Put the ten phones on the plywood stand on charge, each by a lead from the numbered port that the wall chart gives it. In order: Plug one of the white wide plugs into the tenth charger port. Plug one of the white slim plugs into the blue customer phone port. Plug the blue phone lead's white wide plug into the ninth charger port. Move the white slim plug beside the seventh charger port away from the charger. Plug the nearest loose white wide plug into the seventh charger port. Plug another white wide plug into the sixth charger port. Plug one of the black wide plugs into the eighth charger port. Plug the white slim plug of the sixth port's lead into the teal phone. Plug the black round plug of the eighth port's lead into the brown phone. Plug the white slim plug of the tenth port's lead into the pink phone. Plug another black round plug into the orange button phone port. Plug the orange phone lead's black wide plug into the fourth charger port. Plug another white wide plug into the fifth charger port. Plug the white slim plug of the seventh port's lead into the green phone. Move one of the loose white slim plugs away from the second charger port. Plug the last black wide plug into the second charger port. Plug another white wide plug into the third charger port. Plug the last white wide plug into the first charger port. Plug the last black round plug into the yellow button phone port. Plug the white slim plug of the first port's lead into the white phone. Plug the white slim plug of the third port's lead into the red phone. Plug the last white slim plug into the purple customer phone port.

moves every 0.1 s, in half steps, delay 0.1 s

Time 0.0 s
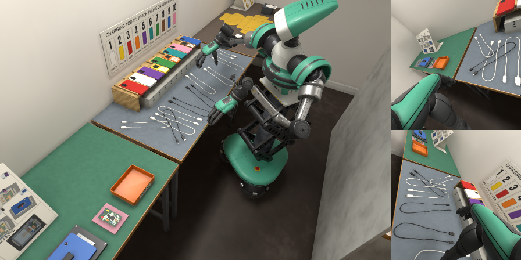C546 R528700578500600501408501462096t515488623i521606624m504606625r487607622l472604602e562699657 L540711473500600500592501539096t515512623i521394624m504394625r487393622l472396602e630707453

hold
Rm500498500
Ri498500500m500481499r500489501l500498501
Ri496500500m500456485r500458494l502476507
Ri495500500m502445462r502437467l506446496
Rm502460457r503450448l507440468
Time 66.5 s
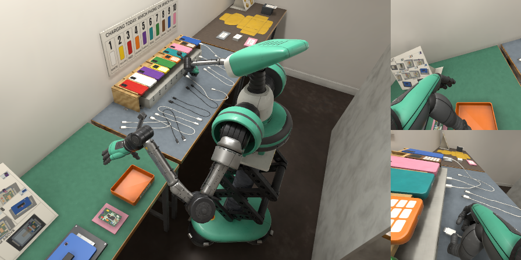C546 R500751626471591531573500568011t517528606i517566608m507543574r490540566l479540559e576690573 L436705401500598517600501498096t515512623i521394624m504394625r487393622l472396602e515711353

R499528504e486502495
R499526502e488504495
R498520500
R502516500
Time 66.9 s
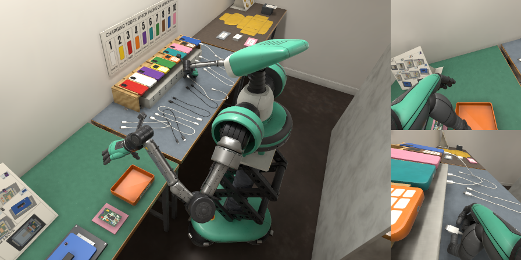C546 R499756626471591531574500568011t517528606i517566608m507543574r490540566l479540559e573691572 L436705401500598517600501498096t515512623i521394624m504394625r487393622l472396602e515711353

R502512500
hold
R500504500500500498500t500500501
hold
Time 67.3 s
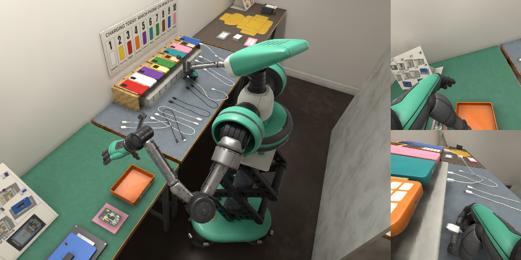C546 R499758626471590531574500567011t517528606i518566607m507543574r490540566l479540559e573692572 L436706401500598517600501498096t515512623i521394624m504394625r487393622l472396602e515711353

Ri500500501
Rt500502501i500498501
R500502502t500505500i500495500
R500498502
Ri501495500
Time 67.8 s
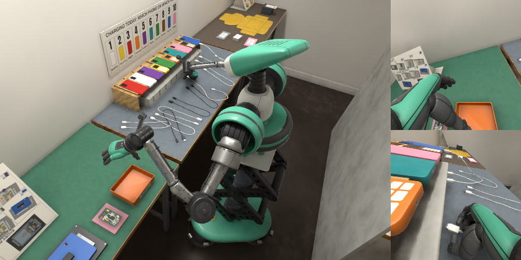C546 R499758626472591531574500568009t518530607i518564608m507543574r490540566l479540559e572692572 L436706401500598517600501498096t515512623i521394624m504394625r487393622l472396602e515711353

R498500500i501495500
R500502500t500500499i500497499
R500504500t501507496i501492495m500500498r500500497l500500498
R500508500t502514492i503487491m500500497
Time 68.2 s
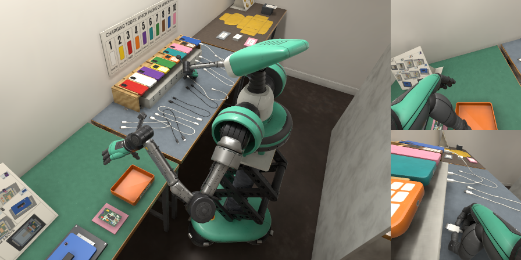C546 R499758627472591531574500567004t517532606i518560608m507543574r490540566l479540559e572692572 L436705401500598517600501498096t515512623i521394624m504394625r487393622l472396602e515711353

R500508500t502515492i503486491m500500497r500500497l500500497
R500500500t502517492i502483491m500500497r500500497
R500488502m500500497r500500497l501501498
R502474501i502483490m500500497r500500497l501501498
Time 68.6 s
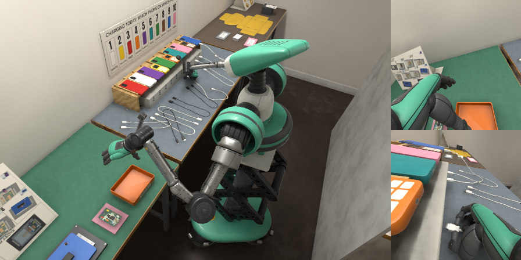C546 R499758626472591531574500568003t518533605i520560608m507543571r490540562l479540556e572692572 L436706401500598517600501498096t515512623i521394624m504394625r487393622l472396602e515711353

R505462503500498500500t501513493i502487492m500500497r500500497l500501498
R512456507500490500500t500508496i502491495m500500497l500500498
R518458514500480502500t500507496i502492495m500500497r500501497l500500498
R524470521500470502500m500500497l500501498
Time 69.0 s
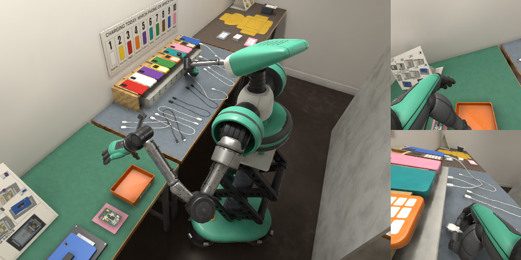C546 R500751627471591530572500570003t518533606i518560608m507543567r490540559l479541554e576689574 L436706401500598517600500498096t515512623i521394624m504394625r487393622l472396602e515711353

R527486526500462500500m500501498l500501498
R519500526500466500500t500508496i501491495m500501498r499501499
R506508523500474500500m500501499
R496510517500484500500t500507497m500501499r500502499
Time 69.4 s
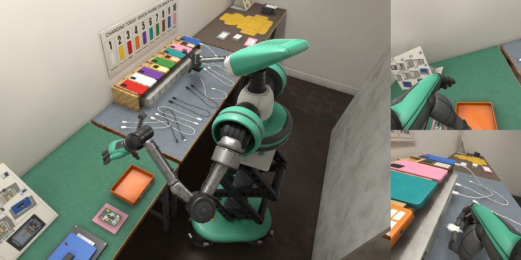C546 R505748632464591522553500585004t518533606i518560608m507544563r490541557l478542551e588686577 L436705401500598517600501498096t515512623i521394624m504394625r487393622l472396602e515711353

R492508510
R495504503500498502500r500501499
R498500500
hold
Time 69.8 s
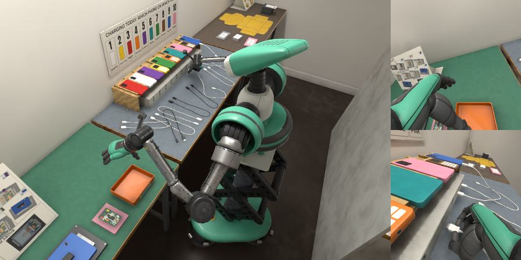C546 R503749635462590520546500589004t518533606i518560608m507545563r490543556l478542551e589686577 L436706401500598517600500498096t515512623i521394624m504394625r487393622l472396602e515711353

hold
hold
hold
hold
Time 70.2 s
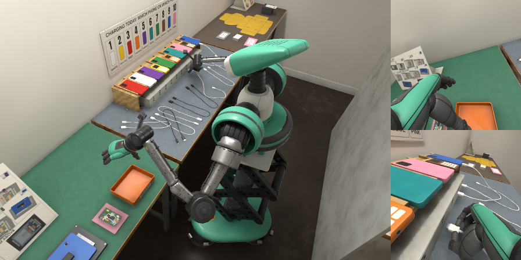C546 R504749635462590520546500589004t518533606i518560608m507545562r490543556l478542551e589686577 L436706401500598517600501498096t515512623i521394624m504394625r487393622l472396602e515711353

hold
hold
hold
hold
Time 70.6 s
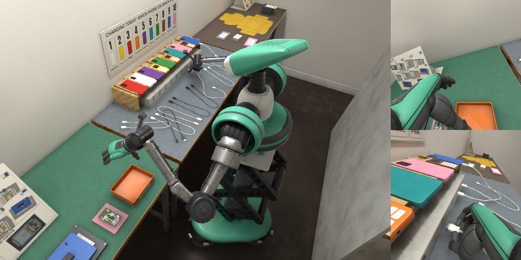C546 R504749635462590520546500589004t518533606i518560608m507545562r490543556l478542551e589686577 L436705401500598517600501498096t515512623i521394624m504394625r487393622l472396602e515711353

hold
hold
hold
hold
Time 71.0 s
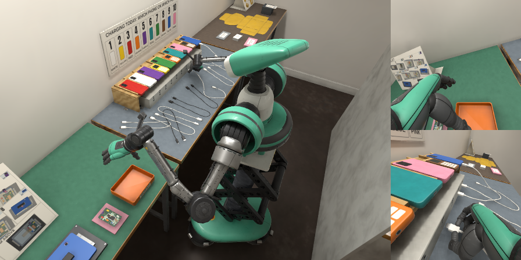C546 R504749635462590520546500589004t518533606i518560608m507545562r490543556l478542551e589686577 L436706401500598517600501498096t515512623i521394624m504394625r487393622l472396602e515711353

R498498500502498501500
R494496500505496503500e500492502
R494496501
R493496504
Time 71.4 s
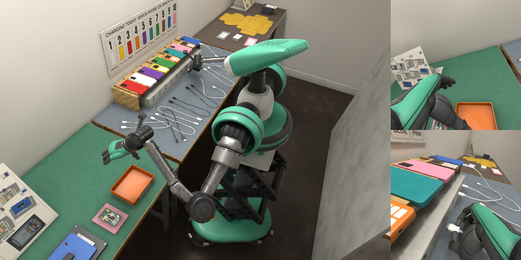C546 R503749635461590521545499589004t518533606i518560608m507545562r490543556l478542551e589686577 L436706401500598517600500498096t515512623i521394624m504394625r487393622l472396602e515711353

R493498504
R493500504
R497502503
R497502503
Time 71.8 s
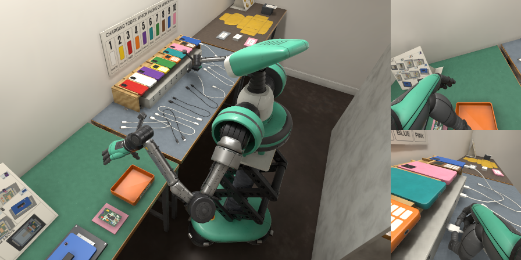C546 R501749635460589521545499589004t518533606i518560608m507545562r490543556l478542551e588686577 L436706401500598517600501498096t515512623i521394624m504394625r487393622l472396602e515711353

R497500503502502500500
R494498501502506500500t501508496
R490498500500508500500t502510495i502489493
R488500501500508500500t502511494i502487492
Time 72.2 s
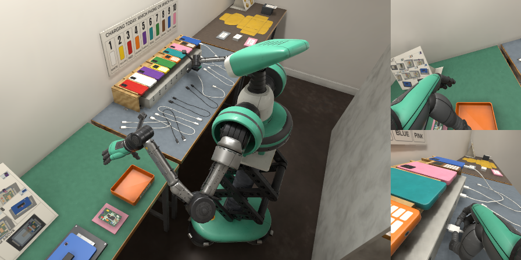C546 R501749636461589522546498589004t517533606i518560608m507545562r490543556l478542551e586686576 L436705401500598517600501498096t515512623i521394624m504394625r487393622l472396602e515711353

R492500502500506500500t503513493i503486491
Rt503515492i503484490
Rt504516491i504483489
hold
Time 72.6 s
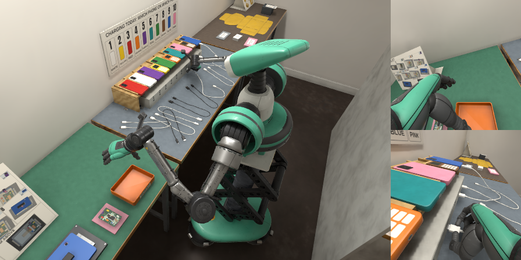C546 R501749636462589524550498586004t517533606i519560608m507545562r490543556l478542551e584687576 L436705401500598517600501498096t515512623i521394624m504394625r487393622l472396602e515711353

hold
hold
R494500501
hold
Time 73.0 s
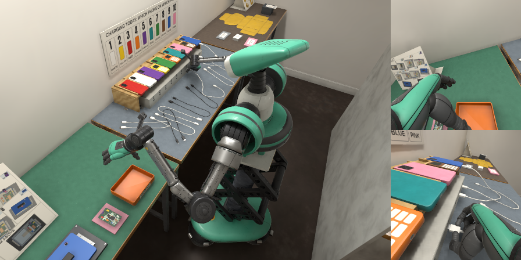C546 R500749636462589524550498586004t517533606i518560608m507545562r490543556l478542551e584687576 L436705401500598517600501498096t515512623i521394624m504394625r487393622l472396602e515711353

hold
hold
hold
hold
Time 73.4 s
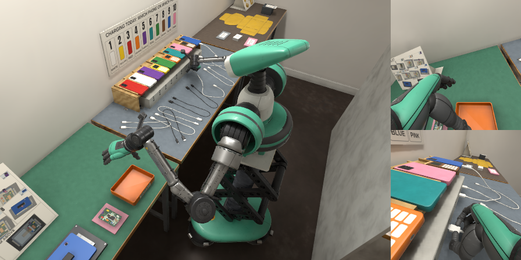C546 R500749636462589524550498586004t517533606i518560608m507545562r490543556l478542551e584687576 L436705401500598517600501498096t515512623i521394624m504394625r487393622l472396602e515711353

R495500503497500495500
R493498504496500493500
R491502504504500509500
R490506502512500524500
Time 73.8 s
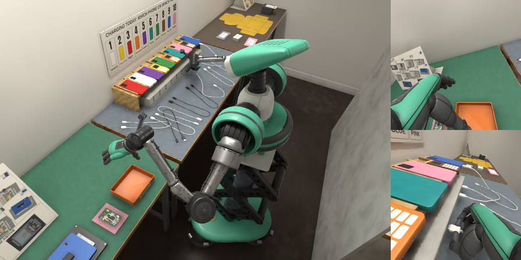C546 R500749636465591523550498586004t517533606i518560608m507545562r490543556l478542551e583687576 L436705401500598517600501498096t515512623i521394624m504394625r487393622l472396602e515711353

R490502502504500507500
R486496503493500487500
R487498505500500500500
R486502503510498522500
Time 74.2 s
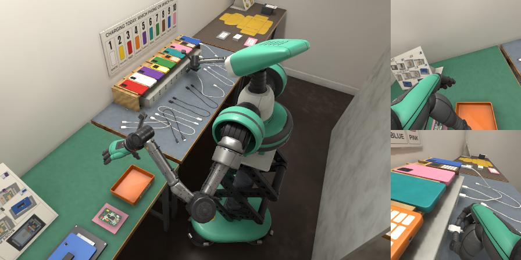C546 R500749637461589525551498586004t516533606i518560608m507545562r490543556l478542551e584687576 L437705401500598517600501498096t515512623i521394624m504394625r487393622l472396602e515711353

R488504503506498515500
R490498502500500498500
R488498503496500493500
hold
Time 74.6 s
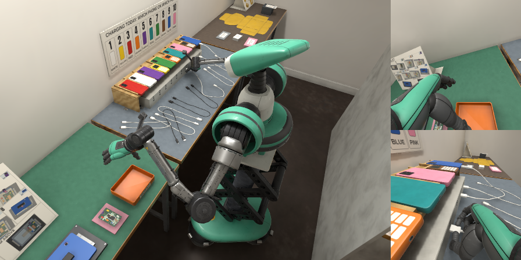C546 R499749637455585528551499586004t516533606i518560608m507545562r490543556l478542551e585688576 L437705401500598517600501498096t515512623i521394624m504394625r487393622l472396602e515711353

hold
hold
R494500501t504512494i503486492
R496500501t501504499i501495498
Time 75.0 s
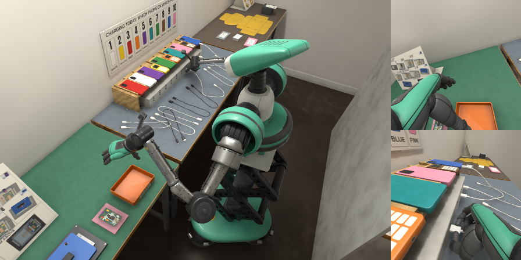C546 R499749637457586527551499586004t516533606i518560608m507545562r490543556l478542551e585688576 L436705401500598517600501498096t515512623i521394624m504394625r487393622l472396602e515711353

R498500500500500500500t500499500i499500500
R500500500t499498500i499502500
R502500500t500497501
R502498500t500497501i500503500
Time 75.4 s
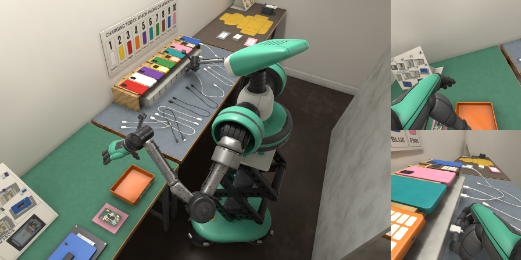C546 R499749637456586527551499586006t516532606i518561608m507545562r490543556l478542551e585688576 L436706401500598517600501498096t515512623i521394624m504394625r487393622l472396602e515711353

R503492497t500496500i499504500
R508482498500502498500t500498500m500499503r500499502l500499501
R517470504500506498500t501499500m500499506r500498506l500499503
R530462513500512498500r500499504l500499503
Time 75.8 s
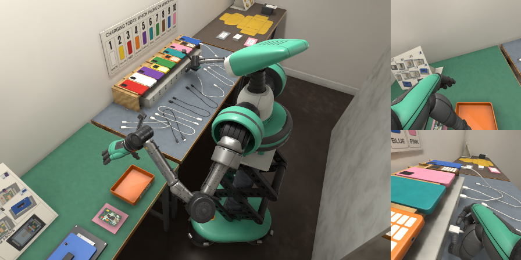C546 R500747637457586527551499586012t516528606i517565608m507545563r490542556l478541551e586687576 L436706401500598517600500498096t515512623i521394624m504394625r487393622l472396602e515711353

R548462529497522497500m500500506r500499503l501498506e514478505
R567468545495532495500m500500506r500499505l500500503e508478506
R576490549492538494500l500500503
R577516545492536494500i500500499r500500504l500500502
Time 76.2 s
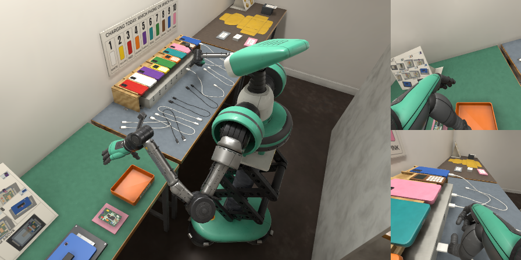C546 R510739643463587532564499577012t517528607i517566608m507544571r490540562l478539557e589683577 L436705401500598517600501498096t515512623i521394624m504394625r487393622l472396602e515711353

R564536534495530495500l501499502
R553548524495524497500
R536542514497516497500m499500501
R522528507498510499500
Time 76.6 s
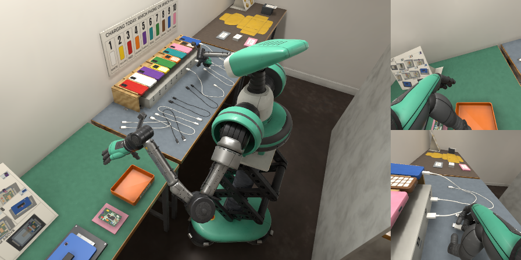C546 R525746650474590534580500560012t517528607i517566607m507544573r490540566l479539559e589685577 L436705401500598517600501498096t515512623i521394624m504394625r487393622l472396602e515711353

R509514502
R502502501500502500500
hold
hold
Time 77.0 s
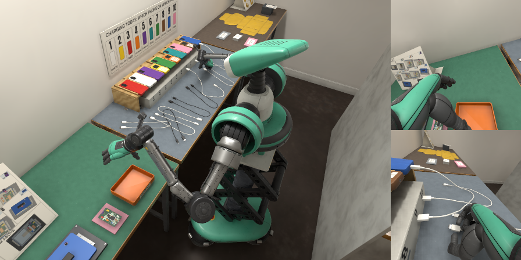C546 R528750651476591535583500556012t517528607i517566607m506544574r490540566l479539559e588686577 L436705401500598517600501498096t515512623i521394624m504394625r487393622l472396602e515711353

R507504502503500497500
R513510503504500493500
R518516506506500490500
R518520508507500488500
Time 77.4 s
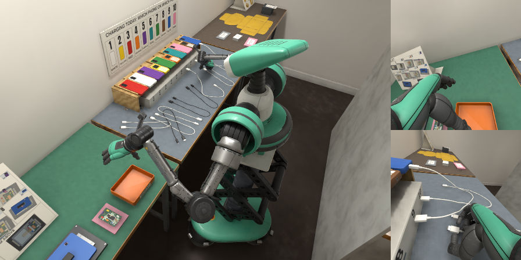C546 R530752652479591537583496556012t517528607i517566607m506544574r490540566l479539559e588687577 L436706401500598517600501498096t515512623i521394624m504394625r487393622l472396602e515711353

R514522505506500492500
R507522502503500495500
R502518500501500498500
R497514497
